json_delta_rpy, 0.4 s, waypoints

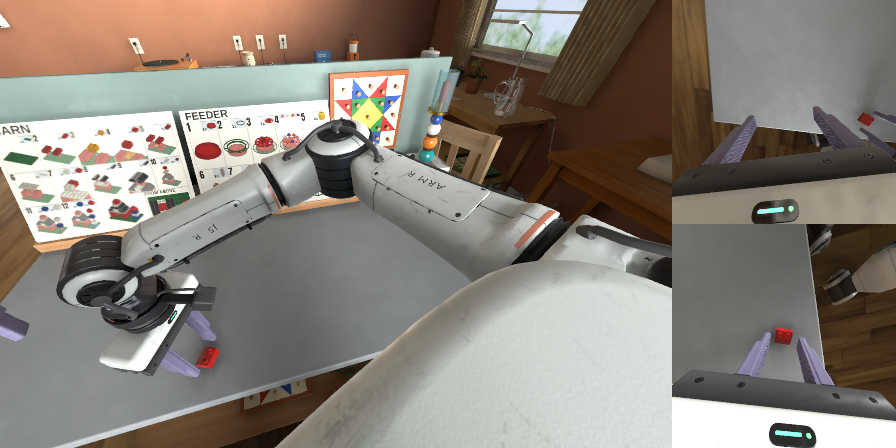R 406 63 40, 0 0 -100, -72 69 0, 49. L 537 299 164, 0 0 -100, -12 -99 0, 106. Base. Head -37 44. Camera 136 -50 509, 58 -44 -69, -60 -80 0

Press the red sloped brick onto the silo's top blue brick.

{"right": {"position": {"x": -0.4, "y": -1.9, "z": -22.5}, "rotation": {"roll": 0.0, "pitch": 0.0, "yaw": -0.4}}, "left": {"position": {"x": 0.1, "y": 0.0, "z": -0.1}}}
